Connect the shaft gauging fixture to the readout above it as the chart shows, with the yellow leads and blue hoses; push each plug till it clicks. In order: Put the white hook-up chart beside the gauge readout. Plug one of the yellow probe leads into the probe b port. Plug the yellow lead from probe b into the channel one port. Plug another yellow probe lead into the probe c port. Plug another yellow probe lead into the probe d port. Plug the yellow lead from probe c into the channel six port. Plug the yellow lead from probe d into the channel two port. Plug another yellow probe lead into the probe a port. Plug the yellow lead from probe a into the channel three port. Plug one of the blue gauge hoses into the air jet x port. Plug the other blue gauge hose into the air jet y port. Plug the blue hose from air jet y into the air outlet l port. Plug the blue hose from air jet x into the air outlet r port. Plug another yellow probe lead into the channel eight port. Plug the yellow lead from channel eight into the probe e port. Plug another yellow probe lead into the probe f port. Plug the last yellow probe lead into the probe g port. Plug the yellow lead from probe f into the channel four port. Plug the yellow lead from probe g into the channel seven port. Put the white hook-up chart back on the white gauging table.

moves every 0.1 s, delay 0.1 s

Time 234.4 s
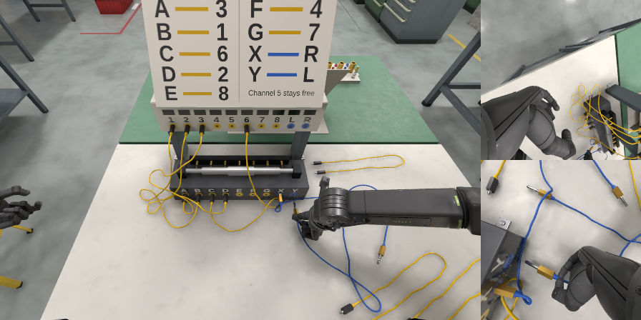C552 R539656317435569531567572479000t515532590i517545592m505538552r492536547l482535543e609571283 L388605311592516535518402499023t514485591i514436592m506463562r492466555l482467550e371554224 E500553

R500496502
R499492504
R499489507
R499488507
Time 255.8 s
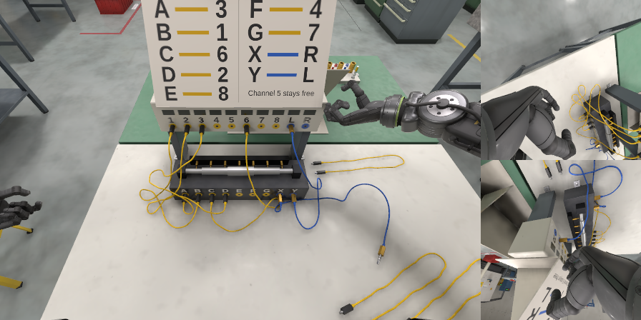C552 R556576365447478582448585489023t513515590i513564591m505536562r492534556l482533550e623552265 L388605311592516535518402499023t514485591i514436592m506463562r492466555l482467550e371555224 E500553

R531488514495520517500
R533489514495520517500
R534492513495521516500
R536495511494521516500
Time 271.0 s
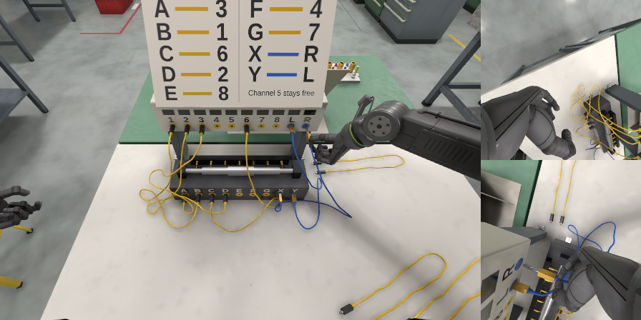C552 R545612353417539540537592489000t514530591i516544592m506537553r491536547l482535543e615561278 L388605311592516535518402499023t514485591i514436592m506463562r492466555l482467550e371555223 E500553

R499500506
R500499508
R500499507
hold
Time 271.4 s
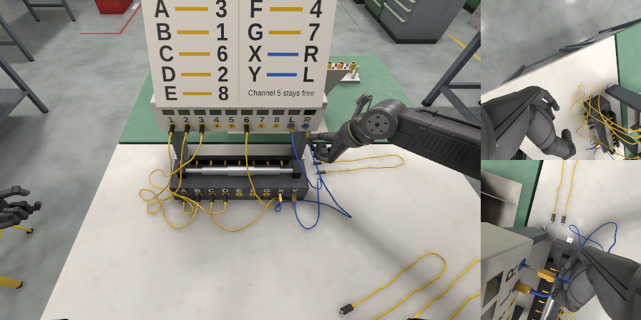C552 R545612356417539540537592489000t514530591i516544592m506537553r491536547l482535543e614561280 L388605311592516535518402499023t514485591i514436592m506463562r492466555l482467550e371555223 E500553

hold
hold
hold
hold
hold
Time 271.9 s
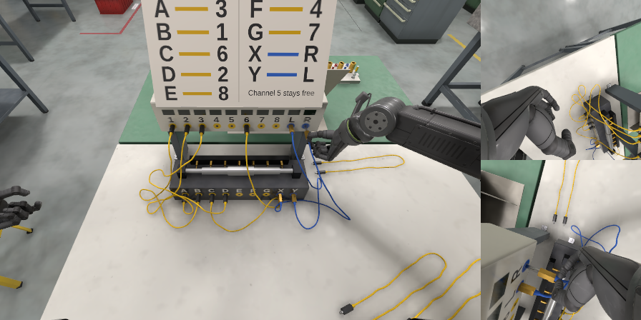C552 R545612356417539540537592489000t514530591i516544592m506537553r491536547l482535543e614561280 L388605311592516535518402499023t514485591i514436592m506463562r492466555l482467550e371555223 E500553

R501500500
R502501501
R502501506
R501500512
R501500516e491499513
R500499518
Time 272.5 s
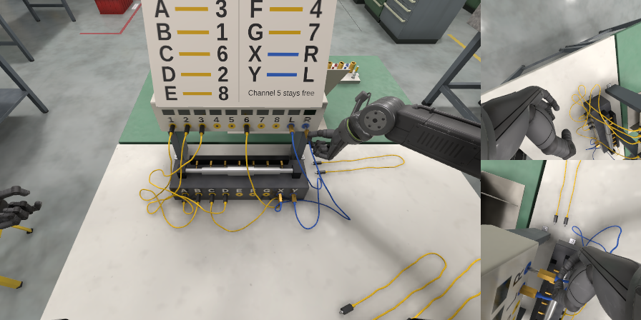C552 R545613359417539540537592489000t513530591i516544592m506537553r491536547l482535543e613561282 L388605311592516535518402499023t514485591i514436592m506463562r492466555l482467550e371555224 E500553

R501500518t502509495i502492495
R500499517t503511494i502491494
R501499514t504512494i502489493
Rt504513493i503488492
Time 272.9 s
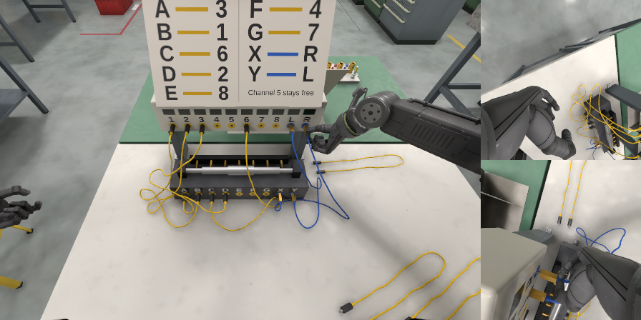C552 R545613364417539540537592489000t512531591i516545592m506537553r491536547l482535543e610561286 L388605311592516535518402499023t514485591i514436592m506463562r492466555l482467550e371555225 E500553

Rt504514492i503487491
Ri503486491
hold
hold
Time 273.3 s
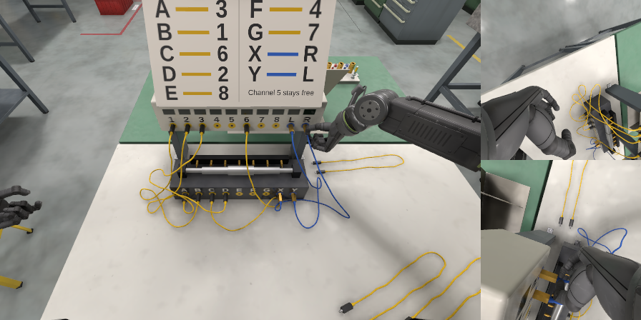C552 R545613365417539540537592488000t512531591i516545592m506537553r491536547l482535543e610561287 L388605311592516535518402499023t514485591i514436592m506463562r492466555l482467550e371555225 E500553

hold
R500500498t504512493i502489492
R500500491t503501498i500501498m500500504r501498502l500500501
R500500481t502489500i498515499m500500505r500499504l501499504
R502499473500499500500t501485501i498519500m500498507r500499505l501498507
R510495469500497499500t500484501i498518501m499499506r500499504
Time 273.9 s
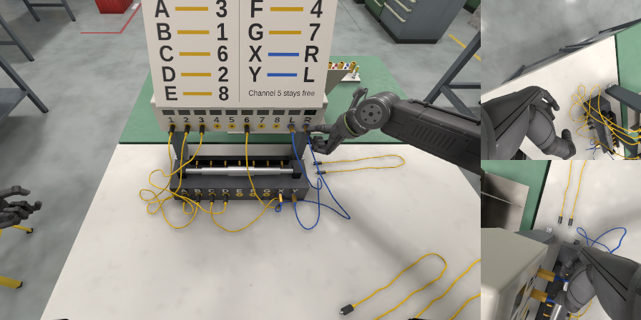C552 R545613359417539540538592488010t514523591i515556591m506537558r491535551l482534546e613561282 L388606311592516535517402500023t514485591i514436592m506463562r492466555l482467550e371554223 E500553

R519490470500494498500t500490501i499509500m499500505r500500502
R523488475500489495500t499496499i499503500r500500502
R523489481501484492500r500500502
R520491485502479490500t500500499
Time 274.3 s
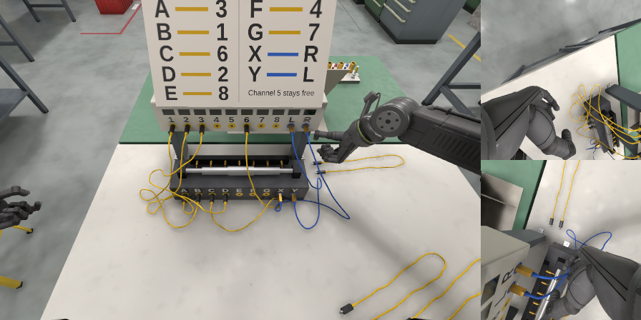C552 R551610352416543533543590493024t513514591i513565591m505537562r492534554l482533550e617558276 L388605311592516535518402499023t514485591i514436592m506463562r492466555l482467550e371555224 E500553

R518492486503477489500r500500502
R517493485503476489500r500500501
R517494483504476489500
R516495481504476489500
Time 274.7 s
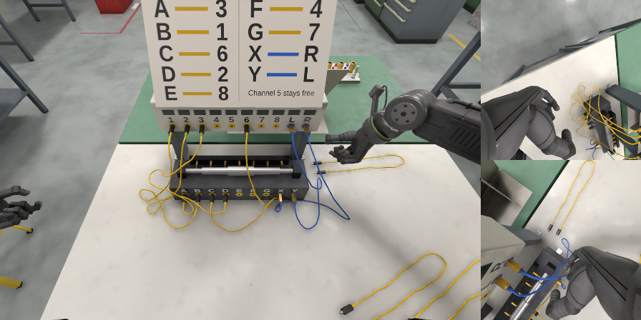C552 R556608346416552513553584508024t514514590i513565592m505537563r492534555l482533550e619556273 L388605311592516535518402499023t514485591i514436592m506463562r492466555l482467550e371555223 E500553

R515497480505477489500
R514499479506477490500
R513500477507477490500
R512501474507476491500
